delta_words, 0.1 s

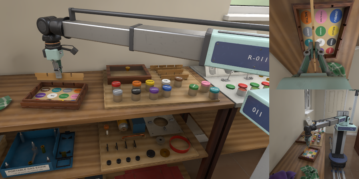R -347 374 793, 3 100 0, 0 0 -100, 4. Base. Camera 487, 2 49 87, 100 -4 0

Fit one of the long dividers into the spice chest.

R left 14 down 18 near 6 tipaway 0 close 4
